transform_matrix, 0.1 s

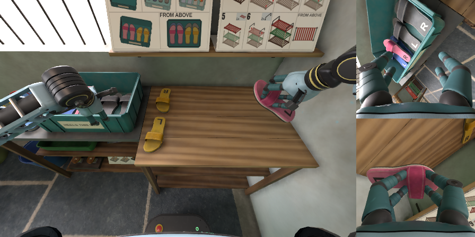R 487 -328 288, 53 8 -85, 50 78 38, 31, tips 18 -23 130, 19 24 130, -19 24 130, -19 -23 130. L 481 305 236, 50 30 -81, -70 -41 -59, 90, tips 19 53 131, 19 -53 131, -19 -52 131, -19 53 131. Base. Head 0 50. Camera 130 -1 596, 64 0 -77, 0 -100 0
right matrix: -0.691 0.496 0.526 0.487 0.621 0.780 0.079 -0.328 -0.371 0.381 -0.847 0.288; gripper: 0.031; thumb: 0.018 -0.023 0.130; index: 0.019 0.024 0.130; middle: -0.019 0.024 0.130; ring: -0.019 -0.023 0.130
left matrix: 0.506 -0.701 0.503 0.481 -0.862 -0.407 0.301 0.305 -0.006 -0.586 -0.810 0.236; gripper: 0.090; thumb: 0.019 0.053 0.131; index: 0.019 -0.053 0.131; middle: -0.019 -0.052 0.131; ring: -0.019 0.053 0.131
base: 0.000 0.000 0.000
head: 0.001 0.874

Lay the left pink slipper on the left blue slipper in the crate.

right matrix: -0.691 0.496 0.526 0.486 0.619 0.781 0.077 -0.330 -0.373 0.379 -0.847 0.287; gripper: 0.016; thumb: 0.018 -0.015 0.128; index: 0.019 0.012 0.127; middle: -0.019 0.013 0.127; ring: -0.019 -0.010 0.126
left matrix: 0.506 -0.701 0.503 0.480 -0.862 -0.407 0.301 0.304 -0.006 -0.586 -0.811 0.236; index: 0.019 -0.052 0.131; middle: -0.019 -0.053 0.131
base: 0.003 0.011 0.009
head: 0.002 0.874
